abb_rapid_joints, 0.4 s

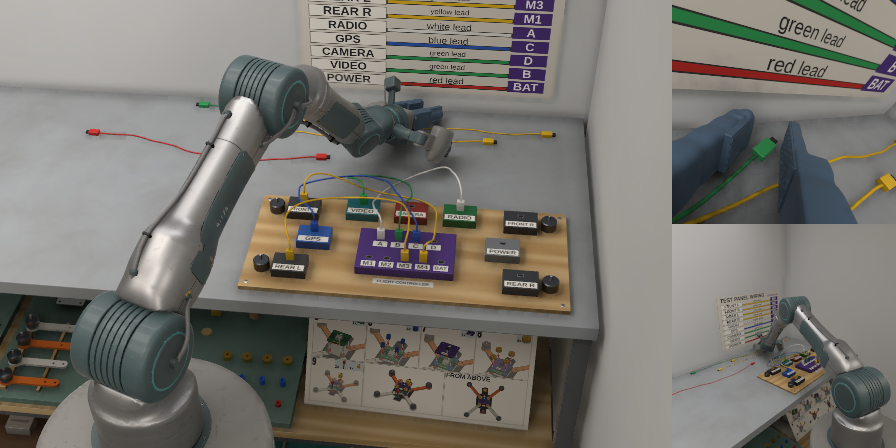R joints 42 58 78 -151 28 -26, 649 -630 801, 52 -78 -35, -81 -58 8, 29. Torso joints 27. Base. Camera -950 -66 1964, 74 -17 -65, -24 -97 -3
MoveAbsJ [41.9,58.3,77.9,-151.3,28.3,-25.9], vmax, fine, tool0;
g_MoveTo 29.2;
Set_torso [26.6];
Set_base [0.0,0.0,0.0];

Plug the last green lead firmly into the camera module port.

MoveAbsJ [41.9,58.8,77.7,-151.0,28.5,-26.6], vmax, fine, tool0;
g_MoveTo 0.0;
